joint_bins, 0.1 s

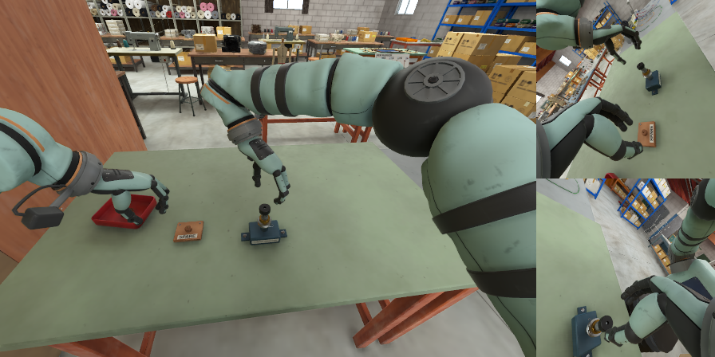R joints 129 25 -111 59 -103 151 -50, 505 -58 156, 0 0 -100, -80 -60 0, 50, tips 12 8 105, 20 70 105, 6 70 105. L joints 65 70 -27 121 115 -92 40, 476 174 143, 0 0 -100, -64 77 0, 28, tips 13 -19 105, 20 -60 105, 5 -59 105. Torso joints 177. Base. Camera 198 -10 443, 76 -11 -64, -13 -99 3

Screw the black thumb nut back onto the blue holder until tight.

134 129 116 123 127 135 110 159 129 128 128 128 128 128 128 128 128 128 128 128 128 128 128 128 88 128 128 128 128 128 128 128 128 128 128 128 128 128
